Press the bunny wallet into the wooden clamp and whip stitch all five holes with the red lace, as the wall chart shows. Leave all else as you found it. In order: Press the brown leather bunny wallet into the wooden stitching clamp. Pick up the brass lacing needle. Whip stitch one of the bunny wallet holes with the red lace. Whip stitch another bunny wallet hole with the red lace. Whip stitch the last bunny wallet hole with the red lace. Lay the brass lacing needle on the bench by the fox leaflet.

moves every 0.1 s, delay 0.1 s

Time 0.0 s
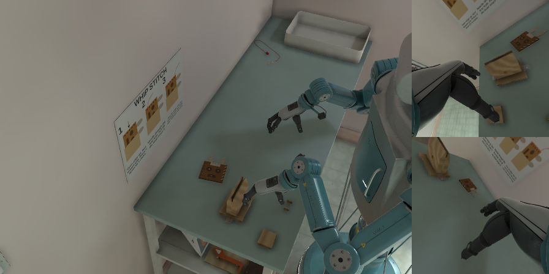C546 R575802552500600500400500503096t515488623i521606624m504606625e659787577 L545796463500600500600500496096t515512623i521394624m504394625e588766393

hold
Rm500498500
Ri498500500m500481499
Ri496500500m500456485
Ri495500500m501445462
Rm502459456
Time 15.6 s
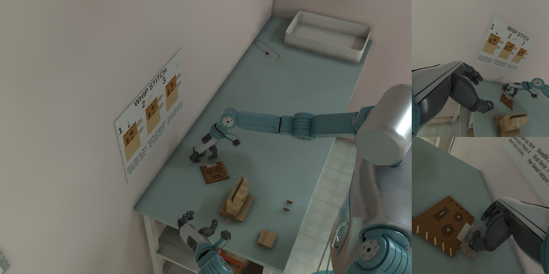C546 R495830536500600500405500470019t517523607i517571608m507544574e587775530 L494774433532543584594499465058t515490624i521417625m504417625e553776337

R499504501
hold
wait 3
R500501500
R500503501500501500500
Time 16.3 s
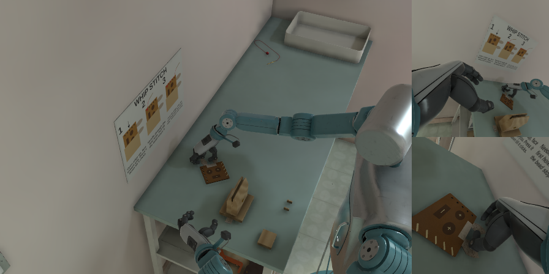C546 R495831536500600500405500470019t517523607i517571608m507544574e586775529 L494774433532543584594499465058t515490624i521417625m504417625e553776337

R500505501
R500505501
R500505501
R500505500
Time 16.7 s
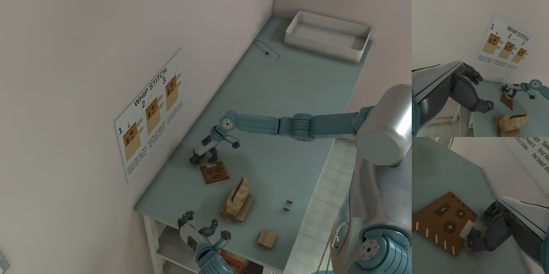C546 R495833537500600500404500471019t517523607i517571608m507544574e586775529 L494774433532543584594499465058t515490624i521417625m504417625e553776337

R500505500
R500500500
Rt499500500
hold
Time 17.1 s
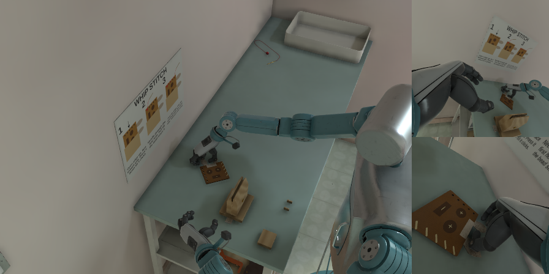C546 R495834537500600500404500471019t517523606i517570607m507544574e585775528 L494774433532543584594499465058t515490624i521417625m504417625e553776337

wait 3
Rt500501500
Rt501505500i501495500
hold
Ri501495500
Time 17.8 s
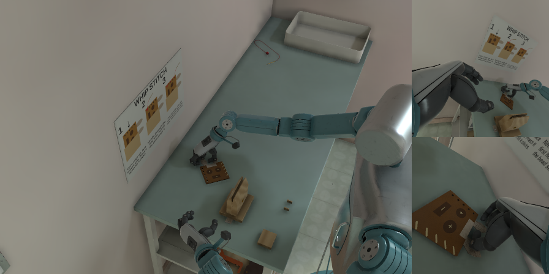C546 R495834537500600500404500471016t517525606i517568608m507544574e585775528 L494774433532543584594499465058t515490624i521417625m504417625e553776337

Rt500502500i500495500
Ri500495500
Rt500502500i500495500
Rt500499500i500499500
R500501500t500502499i500498499m500500499
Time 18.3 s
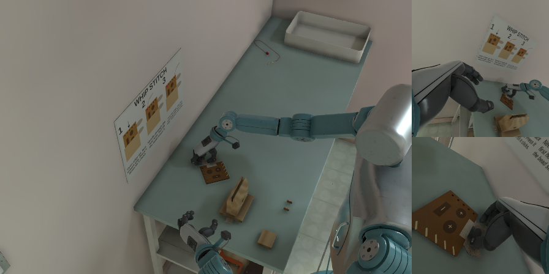C546 R495834537500600500404500471010t517528607i518562608m507544574e585775528 L494774433532543584594499465058t515490624i521417625m504417625e553776337

Rt500503498i500497498m500500497
Rt501504498i501496498
Rt500504498m500500497
R500502500m500500497
Rm500500497
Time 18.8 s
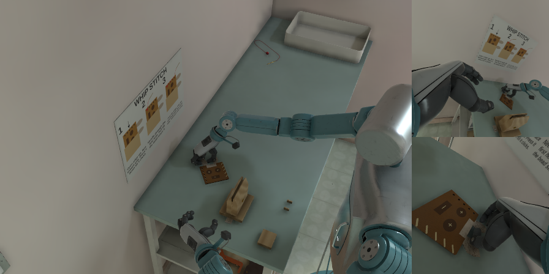C546 R495834537500600500404500471010t518529607i518563608m507544571e585775528 L494774433532543584594499465058t515490624i521417625m504417625e553776337

R500501500
Rm500500497
hold
hold
